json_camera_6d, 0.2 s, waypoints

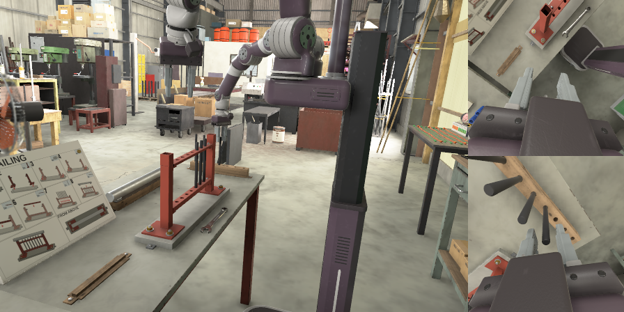R -69 -87 1763, -5 97 24, 74 -12 66, 32. L -135 -161 842, -13 82 55, 97 -1 25, 42. Base. Camera 527, 5 -97 -24
{"right": {"position": [-0.069, -0.087, 1.763], "rotation": [-0.673, -0.212, 0.709, 0.738, -0.125, 0.664], "gripper": 0.032}, "left": {"position": [-0.135, -0.161, 0.842], "rotation": [-0.212, -0.568, 0.795, 0.968, -0.012, 0.249], "gripper": 0.042}, "base": [0.000, 0.000, 0.000]}

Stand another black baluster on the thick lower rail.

{"right": {"position": [-0.070, -0.087, 1.762], "rotation": [-0.673, -0.218, 0.707, 0.738, -0.126, 0.663], "gripper": 0.000}, "left": {"position": [-0.135, -0.161, 0.842], "rotation": [-0.212, -0.568, 0.795, 0.968, -0.012, 0.249], "gripper": 0.042}, "base": [0.000, 0.000, 0.000]}
